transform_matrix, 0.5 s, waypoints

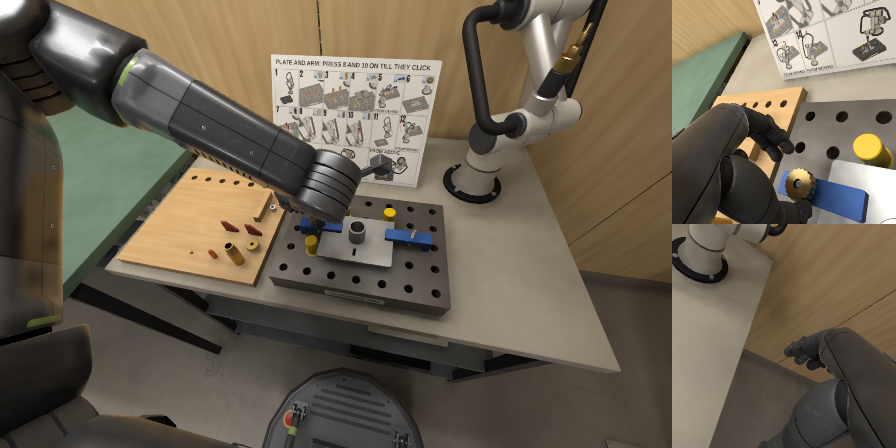R 348 -423 241, 0 0 -100, 99 -17 0, 96, tips 15 -12 123, 21 106 124, 4 106 125, -13 107 122, -28 104 102. L 454 146 104, 7 7 -100, -74 -66 -10, 46, tips 16 -13 125, 23 -74 126, 7 -74 125, -10 -40 66, -21 -39 59. Base. Head 12 44. Camera 152 14 494, 58 15 -80, 20 -98 -4
right matrix: 0.172 0.985 0.001 0.348 0.985 -0.172 0.002 -0.423 0.002 0.001 -1.000 0.241; gripper: 0.096; thumb: 0.015 -0.012 0.123; index: 0.021 0.106 0.124; middle: 0.004 0.106 0.125; ring: -0.013 0.107 0.122; little: -0.028 0.104 0.102
left matrix: 0.668 -0.741 0.072 0.454 -0.744 -0.665 0.065 0.146 0.000 -0.097 -0.995 0.104; gripper: 0.046; thumb: 0.016 -0.013 0.125; index: 0.023 -0.074 0.126; middle: 0.007 -0.074 0.125; ring: -0.010 -0.040 0.066; little: -0.021 -0.039 0.059
base: 0.000 0.000 0.000
head: 0.209 0.767

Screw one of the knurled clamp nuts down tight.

right matrix: 0.172 0.985 0.001 0.348 0.985 -0.172 -0.001 -0.422 0.000 0.001 -1.000 0.241
left matrix: 0.670 -0.739 0.073 0.475 -0.742 -0.666 0.067 0.159 -0.001 -0.099 -0.995 0.104; gripper: 0.035; thumb: 0.015 -0.025 0.123
base: 0.000 0.000 0.001
